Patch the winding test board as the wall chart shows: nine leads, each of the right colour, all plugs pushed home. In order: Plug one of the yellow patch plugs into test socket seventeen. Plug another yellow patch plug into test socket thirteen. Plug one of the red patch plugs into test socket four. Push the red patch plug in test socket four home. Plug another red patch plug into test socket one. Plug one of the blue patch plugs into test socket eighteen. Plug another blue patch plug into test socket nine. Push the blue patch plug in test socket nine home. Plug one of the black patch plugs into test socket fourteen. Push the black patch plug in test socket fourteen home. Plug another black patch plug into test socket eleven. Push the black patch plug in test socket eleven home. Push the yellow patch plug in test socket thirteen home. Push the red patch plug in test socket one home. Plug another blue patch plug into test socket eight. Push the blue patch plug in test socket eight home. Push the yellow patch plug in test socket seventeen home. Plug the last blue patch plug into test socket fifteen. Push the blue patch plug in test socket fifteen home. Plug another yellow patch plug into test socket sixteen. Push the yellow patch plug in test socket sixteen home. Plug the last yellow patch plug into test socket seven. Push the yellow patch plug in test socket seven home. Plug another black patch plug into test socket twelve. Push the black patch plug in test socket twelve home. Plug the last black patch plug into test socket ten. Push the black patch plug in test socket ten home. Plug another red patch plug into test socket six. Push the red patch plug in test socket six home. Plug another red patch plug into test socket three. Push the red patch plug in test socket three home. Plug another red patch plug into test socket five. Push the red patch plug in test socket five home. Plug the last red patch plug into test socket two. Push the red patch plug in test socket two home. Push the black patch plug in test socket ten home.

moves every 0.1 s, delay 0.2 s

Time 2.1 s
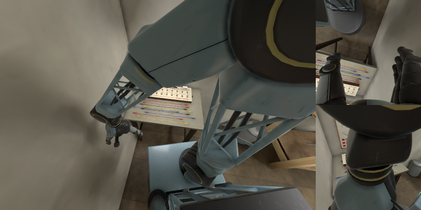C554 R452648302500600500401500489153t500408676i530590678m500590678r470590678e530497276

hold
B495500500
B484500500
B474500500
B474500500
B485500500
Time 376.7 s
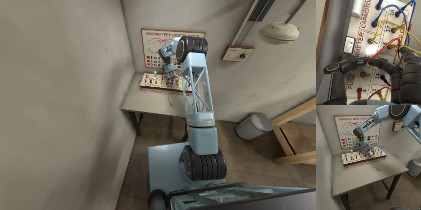C554 R540676464537592487502486401002t500484658i530595676m500509659r470595676e540558373

R501499498t500513492i500505497m500483489r500505498
R501498498t500503497i500517491m500497496r500517491
Rt500495499i500517491m500509500r500521487
Rt500493499i500520487m500512500
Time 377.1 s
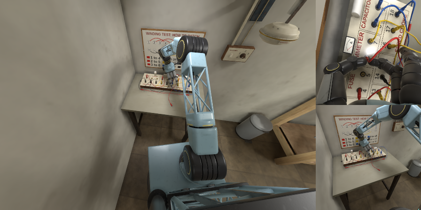C554 R540676463537592487503485401002t500484659i530597675m500509660r470598675e540558372

R499498500500500500500t500493500i500514490m500513502r500514489
R498492501506500500500t500496500i500511491m500506501r500510492
R497484502512500501500i500507494
R496474503517500501500m500499500
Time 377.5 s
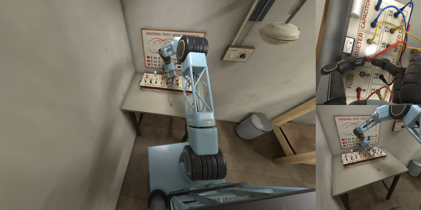C554 R540676463537592488502486401020t500478658i530620661m500521660r470620661e540555371

R495468505520499502500
R493455508517499507500
R493443509513500511500
R494443505510509512500
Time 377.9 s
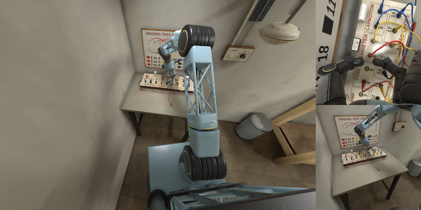C554 R538664465534593512503511401021t500477657i530625657m500521660r470624657e540538359

R493451496507520511500t500501500
R494472485503532507500
R497493476499540505500
R497504472497544504500
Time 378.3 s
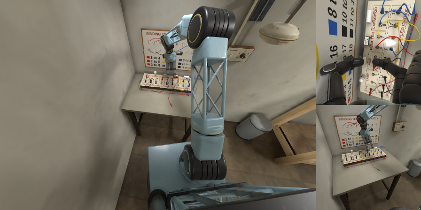C554 R534641465523596518472524407020t500477658i530625657m500520660r470624657e542528349

R499504471497545504500e483501500
R500504471498546504500e486500498
R499504470499546504500e492498497
R500504470499546504500
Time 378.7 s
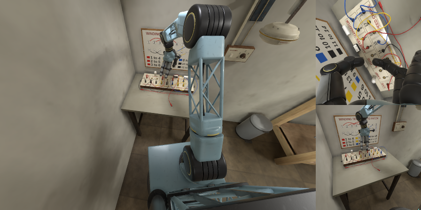C554 R533642454523597502424519438020t500477657i530625657m500520660r470624657e536527348

R500504470500546504500
R499504471500545504500
R500503471501545504500
R501503471502546504500
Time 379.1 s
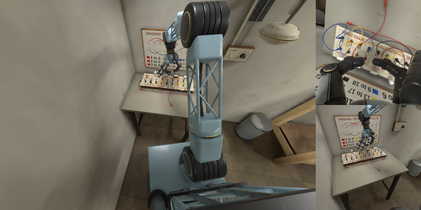C554 R533643441514598489401514502020t500478657i530625657m500520660r470624657e535524343

R500503470503546503500
R500503470503545502500
R500503470504545501500
R501503470504545501500
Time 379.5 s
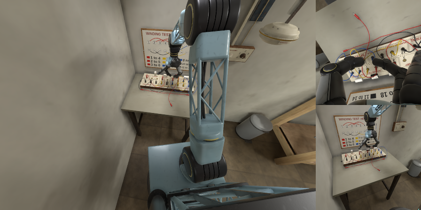C554 R532645426500599489431508572020t500478657i530625657m500520660r470624657e535517334

R500502470504545500500
R500503471503544500500
R500503472503542499500e489487472
R500502474503540498500
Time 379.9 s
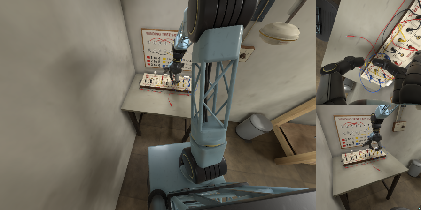C554 R532646414495600497492502600020t500478657i530625657m500520660r470624657e533509321

R499502475503538497500
R500503476502536497500
R500503476501535497500
R500503476501535497500
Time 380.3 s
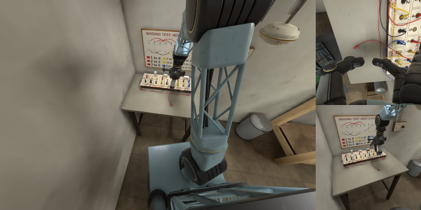C554 R532647403499600504549497587020t500478657i530625657m500520660r470624657e528505310

R500515476501535497500
R500533476500536497500
R499547482499528497500
R499552491500515498500
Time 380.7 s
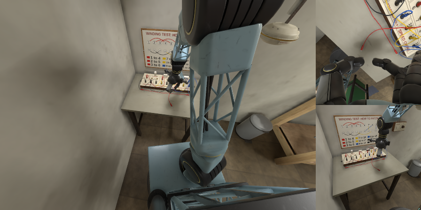C554 R533652394505600504583494555020t500478657i530625657m500520660r470624657e522505307

R500546497
R501533499500501500500
R500518500
hold
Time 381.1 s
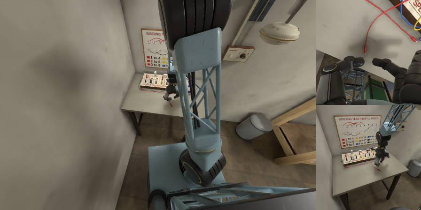C554 R533673389508600502593492537020t500478657i530625657m500520660r470624657e515512319

R500501500
hold
hold
R499506499m500499499
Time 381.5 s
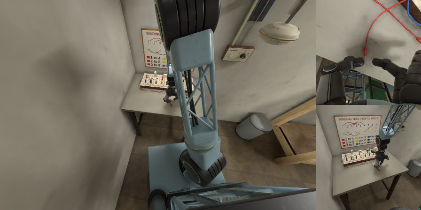C554 R533676389508600502593492537020t500478657i530625657m500520660r470624657e515513320

R499516498500501500500t500502499i500498501m500496498r500498502
R499527498t500501500i500499500m500498500r500501500
R499533498500501500500m500498500r500500501
R499531497t500503499i500496503m500495498r500497503
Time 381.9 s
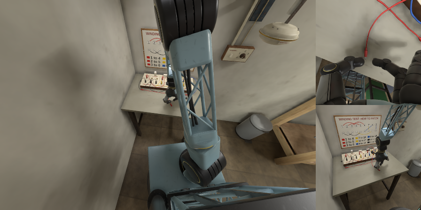C554 R532680389508600502593492536017t500478657i530623658m500518659r470624658e513516325

R500525498501501500500t500500501i500501499m500499500r500500499
R500515499t500501501m500502501r500502498
R501508500t500499503i500503498m500503502
Rt500498504
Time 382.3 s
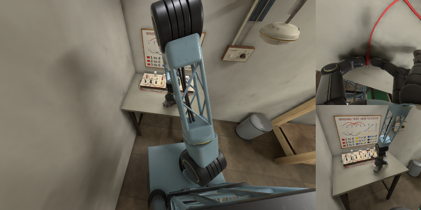C554 R532692388508600503593492535012t500481655i530622658m500516659r470622659e512521333

Rt500497505m500502502
Rt500495506
R502506500t500500504m500498501
R502505501t500501504m500497502
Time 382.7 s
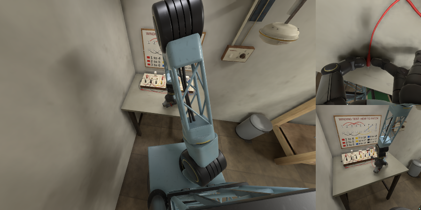C554 R532692388507600503593492535012t500482654i530625657m500517659r470625656e513521333

Rt500502503m500496501
R502505500t500502503m500496501
Rt500502503m500496501
Rt500497502m500500501
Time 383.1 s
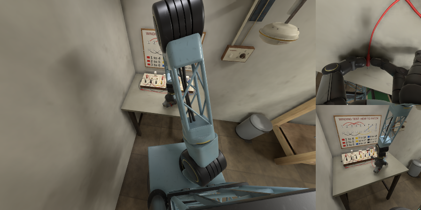C554 R532692389507600503593492535008t500483655i530625657m500514659r470625656e513521333

Rt500502500i500496504m500492496r500496504
Rt500507497i500493506m500484490r500493506
R501499500t500511495i500493506m500480487r500493506
R502488500t500510496i500492506m500481488r500492506
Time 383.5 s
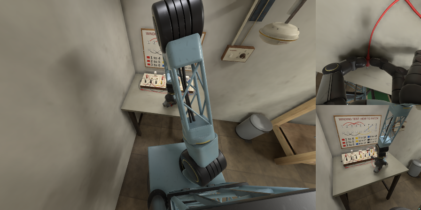C554 R532692388508600503593492535004t500484654i530620661m500511658r470620661e513521332

R501472500499496501500t500512495i500492506m500481489r500492506
R500456500499490502500i500492506r500492506
R500449500499487503500t500513494i500492505m500480489r500492505
R500447500498485503500i500492505m500480487r500492505
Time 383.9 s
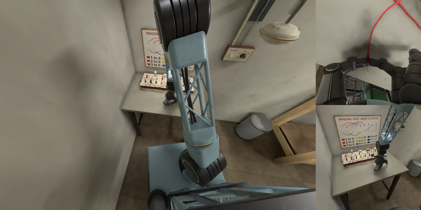C554 R532678388505600503590494543002t500485656i530611668m500511659r470611668e516514324

R495449503498480502500i500493504r500492505
R487454506498473501500i500493504r500492505
R477468510500466499500
R468485514503462497500i500495502
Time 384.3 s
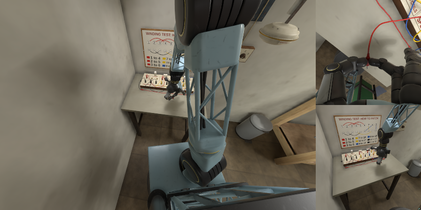C554 R529659390502600502574497567002t500485657i530603672m500511659r470603673e526505309

R462494516504460497500
R461496516505459497500t500513492i500496502
R463496516506459499500i500496502
R462496515506459500500
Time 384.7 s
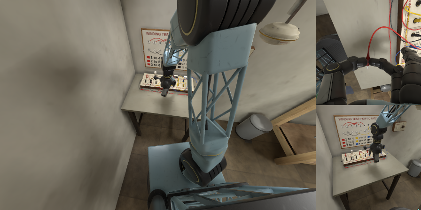C554 R514655396503600509524491597002t500485657i530598675m500511659r470600675e525505307

R464497516506461502500
R466498515506463504500
R471499514504467506500e510504512
R477502513502473507500e508506516
